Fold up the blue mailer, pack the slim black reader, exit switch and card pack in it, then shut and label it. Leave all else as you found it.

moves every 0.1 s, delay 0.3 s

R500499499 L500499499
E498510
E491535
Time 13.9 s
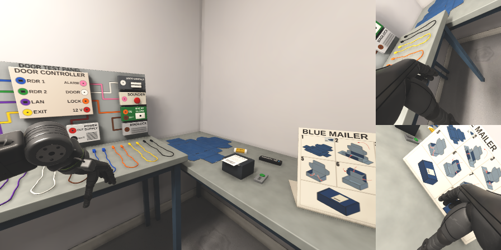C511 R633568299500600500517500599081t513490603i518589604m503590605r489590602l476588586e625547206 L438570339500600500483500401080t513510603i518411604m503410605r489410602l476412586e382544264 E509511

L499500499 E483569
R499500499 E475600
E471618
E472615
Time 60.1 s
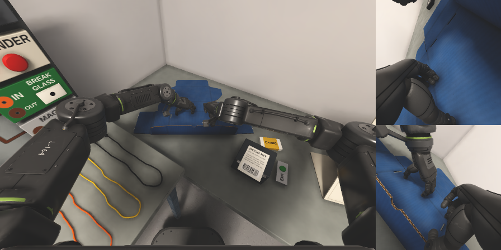C549 R524611346495598519471481594027t512513590i513567591m505537562r491534556l482533550e604570285 L497633376497597525402502482067t509501604i515421604m503422605r490421602l476420590e436568306 E500550

R550524499509492504500t500499500
R532522502
R516514503503497501500
hold
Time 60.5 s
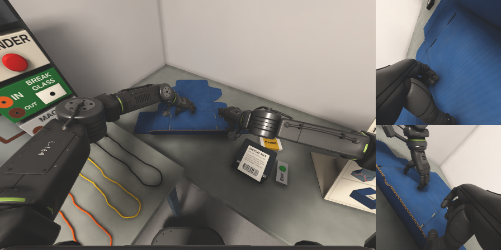C549 R540612339488595528463470588028t513512590i513567591m505537562r491534556l482533550e619567266 L496633376497597525402502482067t509501604i515421604m503422605r490421602l476420590e435568306 E500550

hold
hold
hold
hold
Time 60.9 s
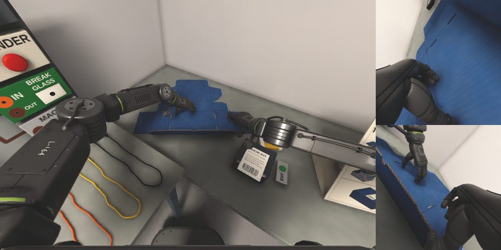C549 R546616339485594531460465585028t513511590i513567591m505537562r491534556l482533550e621568262 L496633376497597525402502482067t509501604i515421604m503422605r490421602l476420590e435568306 E500550

R499502503
R499503504
R499504506
R498503506
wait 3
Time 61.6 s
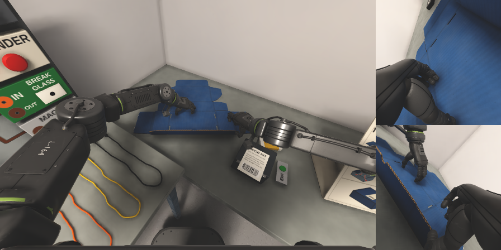C549 R546616340485594531460466585028t513511590i513567591m505537562r491534556l482533550e620568263 L496633376497597525402502482067t509501604i515421604m503422605r490421602l476420590e435568306 E500550

R499520510t500498500i500502500
R499534520499501500500t501493506i499507507
R500529534t500491508i500507508e486511521
R498511546498501499500i500506507
R489495553497500498500
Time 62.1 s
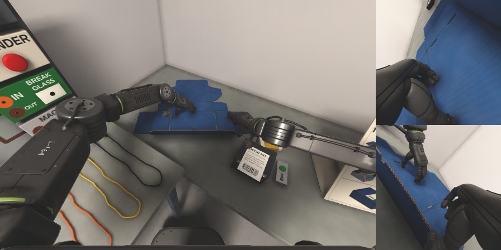C549 R546618341485594531460465585029t513511591i513568591m505537562r491534556l482533550e619570264 L496633376497597525402502482067t509501604i515421604m503422605r490421602l476420590e435568306 E500550

R477490553494500497500
R462492545489500495500
R450497533485500493500
R444501514485500492500
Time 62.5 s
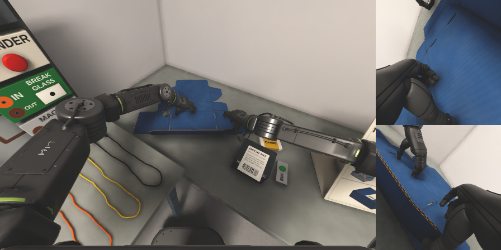C549 R544622356487595528460469586043t512500598i513576600m505537562r491534556l482533550e612570275 L496633376497597525402502482067t509501604i515421604m503422605r490421602l476420590e435568306 E500550

R443506496486500493500t500502500e459494536
R450510477490500495500
R459513467494500497500t501502500
R474511471497500498500
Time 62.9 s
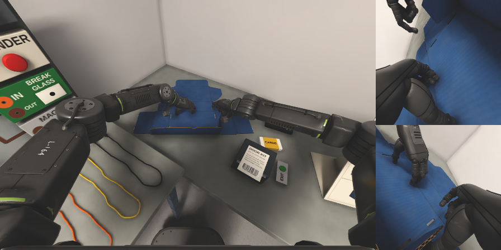C549 R531621362493599515459484590042t512501598i513576600m505537562r491534556l482533550e599567290 L496633376497597525402502482067t509501604i515421604m503422605r490421602l476420590e435567306 E500550

R486508483
Rt502500500
R500501503
R510492517500500500500t502499500
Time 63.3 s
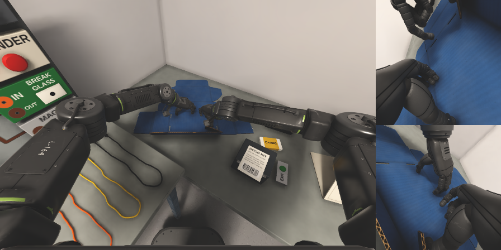C549 R519624353496600508458491590040t512504598i513576600m505537562r491534556l482533550e595569293 L496633376497597525402502482067t509501604i515421604m503422605r490421602l476420590e435567306 E500550

R521481531501500501500
R531469536503497502500t501498501
R537461535505492503500
R537460533506486502500t499499500
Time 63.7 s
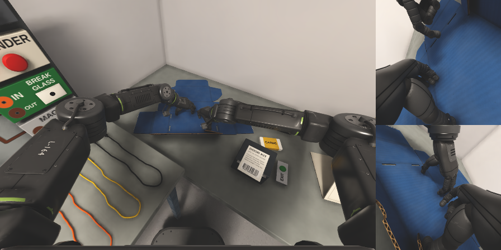C549 R519623354497600508458491590040t513504598i513576600m505537562r491534556l482533550e595568293 L497633376497597525402502482067t509501604i515421604m503422605r490421602l476420590e435567306 E500550

R536466536507483500500
R533484541510482495500e502484501
R531502546512484490500e493495506
R530516549514486486500e486503510
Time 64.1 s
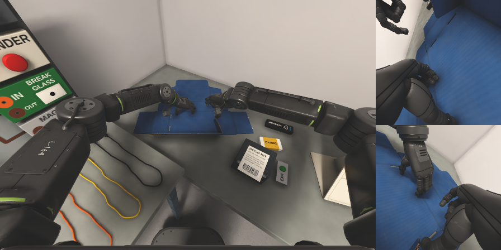C549 R530612365494599512450486586042t513502599i513576600m505537562r491534556l482533550e600561290 L496633376497597525402502482067t509501604i515421604m503422605r490421602l476420590e435568306 E500550

R529522550515487484500
R528526549515487483500
R527530548514488484500
R524541545512490486500 L497517501
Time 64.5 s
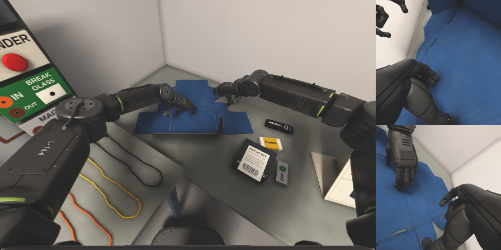C549 R541611378500597524434482573042t513502599i513576600m505537562r491534556l482533550e597560293 L496633376497597525402502482067t509501604i515421604m503422605r490421602l476420590e435567306 E500550

R521550539510492489500
R514543527
hold
R502514506
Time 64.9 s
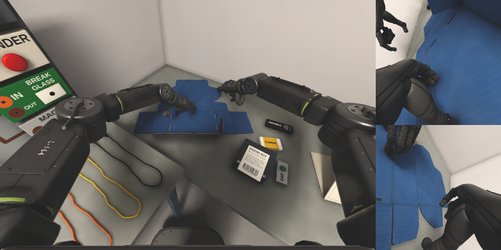C549 R550620393511592538423484561042t513502599i513576600m505537562r491534556l482533550e587568297 L496633376497597525402502482067t509501604i515421604m503422605r490421602l476420590e435567306 E500550

hold
hold
hold
hold
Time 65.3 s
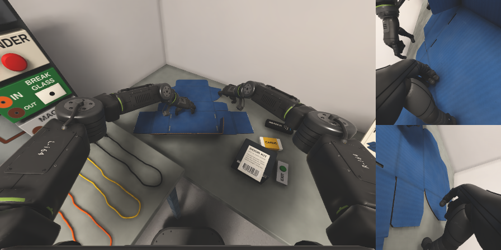C549 R553628398514589543420484558042t513502599i513576600m505537562r491534556l482533550e582573298 L496633376497597525402502482067t510501604i516421604m503422605r490421602l476420590e435567306 E500550

hold
hold
R500502501
hold
R500502501
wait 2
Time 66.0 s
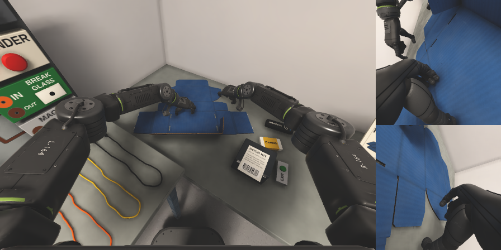C549 R553628398514589543420485558042t513502599i513576600m505537562r491534556l482533550e582574298 L497633376497597525402502482067t510501604i516421604m503422605r490421602l476420590e435567306 E500550

R498513501t500502497i500498496
R498522501500499500500t500505494i500496494
R497525501i500496494
R497521501t500504495i500496495
R492513501t500504497i500496497
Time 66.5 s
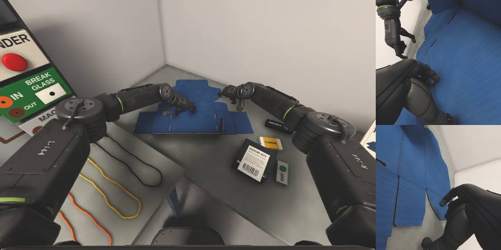C549 R553630398514589543420485558040t513503597i513574598m505537562r491534556l482533550e581575298 L496633376497597525402502482067t510501604i516421604m503422605r490421602l476420590e435567306 E500550

R488508501t500504498i500498500r500500499
Rt501507499i500495500m500500499r500500498l501500499
R492504502t502510499i501491498m500500497r500500497l501500498
R496503502t502511498i501490496
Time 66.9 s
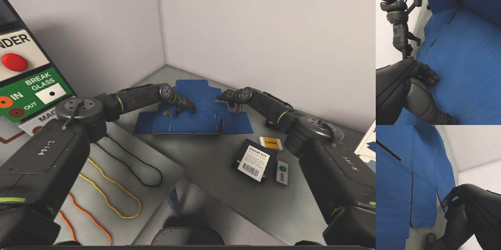C549 R552635398514589543420484558031t512509591i513569592m505537562r491534556l482533550e579578298 L496633376497597525402502482067t510501604i516421604m503422605r490421602l476420590e435567306 E500550

Rt502500500i500503500m500500502r500500501l500500501
Rm500500503
Rt503498500
R496501502t504499500
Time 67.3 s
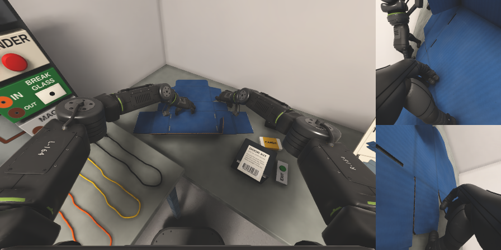C549 R550636398514589543420485558023t510513590i514561590m505537560r492534553l482533548e578578299 L496633376497597525402502482067t510502604i515422604m503422605r490421602l476420590e435568306 E500550

R497500502
R497497502t506500500
R497494502
R495489502
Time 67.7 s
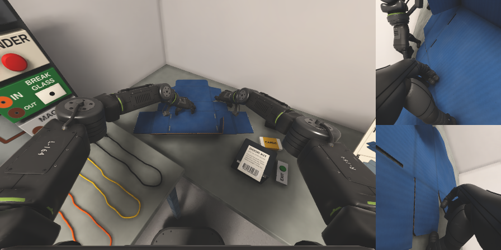C549 R550635398514589543420485558029t510510591i513568592m505537562r492534555l482533550e578578299 L496633376497597525402502482067t510501604i515422604m503422605r490421602l476420590e435567306 E500550

R494486502
R492484502e506485502
R490482502t505503498
R487482502
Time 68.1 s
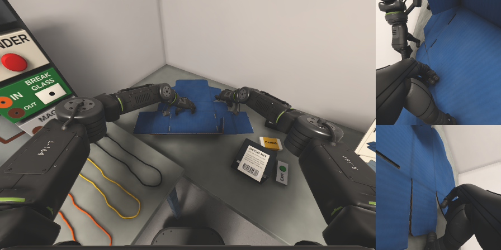C549 R549633398514589543420485558031t512509592i513568592m505537562r492534555l482533550e579576299 L496633376497597525402502482067t510501604i515422604m503422605r490421602l476420590e435567306 E500550

R485481502
R485485501t505504498
Rt505504498
R492498502t505504498
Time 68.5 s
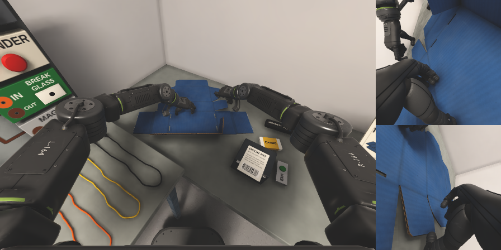C549 R548627398514589543420485558031t512509591i513568592m505537562r492534555l482533550e581571299 L496633376497597525402502482067t510502604i515422604m503422605r490421602l476420590e435568306 E500550

Rt505503498
hold
hold
Rt505501499
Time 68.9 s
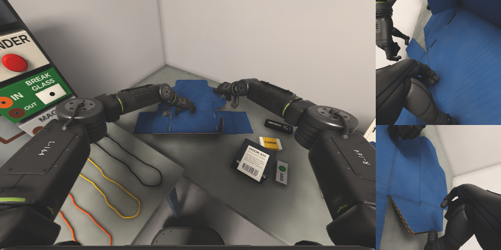C549 R545623398514589543420485558028t512512590i513568592m505537562r492534555l482533550e582569300 L496633376497597525402502482067t509501604i515422604m503422605r490421602l476420590e435568306 E500550

R497505503500500501500t505500499
R505503502502499503500
R515504502504498506500
R519512502504498505500t504499499
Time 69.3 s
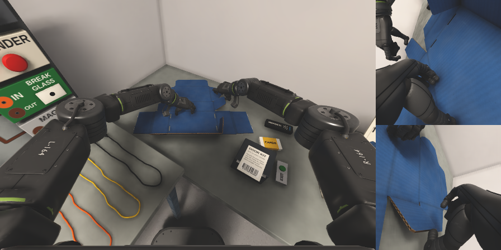C549 R545623398514589543420485558027t513513590i513568592m505537562r492534555l482533550e582569300 L496633376497597525402502482067t509501604i515422604m503422605r490421602l476420590e435568306 E500550

R519522502
R517531502t497498501
R513535502t496498501
R504528502
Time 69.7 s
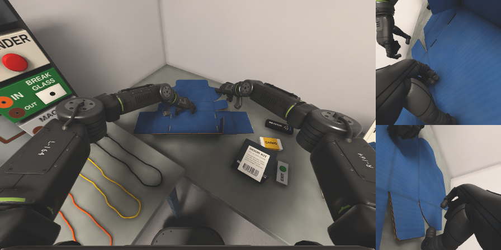C549 R550624397509588546419479555027t517513590i513568592m505537562r492534555l482533550e584574297 L497633376497597525402501482067t510501604i515421604m503422605r490421602l476420590e435567306 E500550

R492516502
R477498502499501499500
R464481502498501498500e498476509
R454469502498501498500
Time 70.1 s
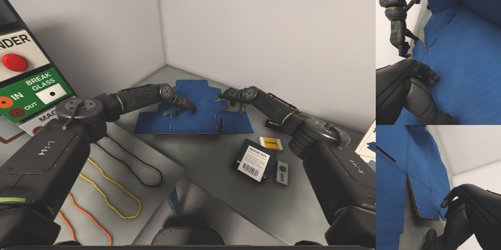C549 R553634397508588547419478555029t514511591i513568592m505537562r492534555l482533550e581580297 L497633376497597525402501482067t510501604i515421604m503422605r490421602l476420590e435567306 E500550

R448466501498502498500t499500500
R442480499499504499500t499500500
R438500498499507500500
R444524497500510500500
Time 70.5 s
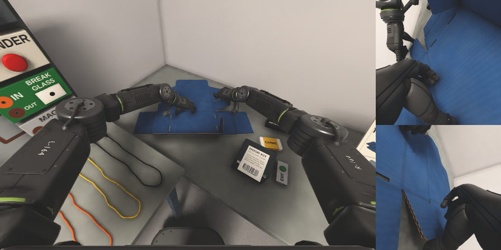C549 R543627398510588546420480556029t512510591i513568592m505537562r492534555l482533550e580572300 L496633376497597525402502482067t510501604i515421604m503422605r490421602l476420590e435568306 E500550

R454539496500512501500t501501500
R470537498t504502499
R484526500500506501500t506502499 L497518501
hold
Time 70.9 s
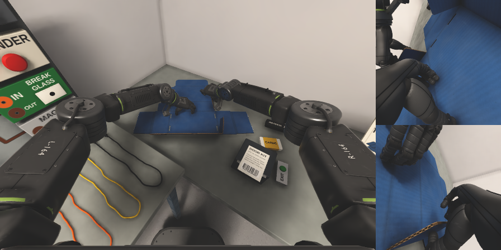C549 R525627397515588544424482562031t507509591i513568592m505538563r492534555l482533550e570570304 L497633376497597525402502482067t510501604i515421604m503422605r490421602l476420590e436568306 E500550

R498504501500500500500t506500500
R501484504500496500500t507499500 L497517501
R505463505499493500500t508499500
R515446504498491501500
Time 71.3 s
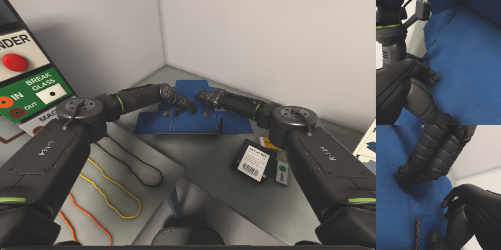C549 R520633396517588544428481567027t509513590i513568592m505537563r492534555l482533550e566573304 L496633376497597525402502482067t509501604i515421604m503422605r490421602l476420590e435568306 E500550

R526442498497491501500t502499500e538461496
R538450490495493502500t498499500e547466489
R549462484493495503500t497499500e551474484
R558483484492498504500t497500500
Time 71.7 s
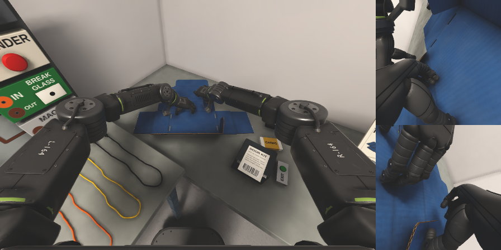C549 R522622396514589544423482562028t517512590i513568592m505537563r492534555l482533550e573564304 L497633376497597525402501482067t510501604i516421604m503422605r490421602l476420590e436567306 E500550

R565502487493499504500t498500500
R569515491493500504500
R571522492494500504500
R571523493494500504500
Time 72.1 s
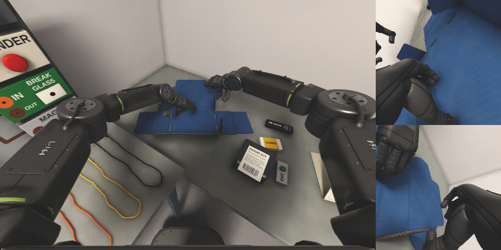C549 R537611392509592539421483559029t514511590i513568592m505537563r492534555l482533550e588559299 L497633376497597525402501482067t510501604i515421604m503422605r490421602l476420590e436568306 E500550

R570525493495500504500
R562534491494500505500
R552542490493500505500
R534536492494500504500
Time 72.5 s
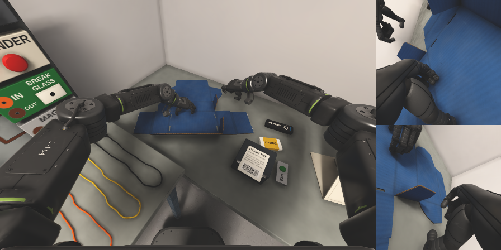C549 R559617388505594533422483560029t513511590i513568592m505537563r492534555l482533550e597566292 L496633376497597525402502482067t510501604i515421604m503422605r490421602l476420590e435568306 E500550

R518523496
hold
hold
hold
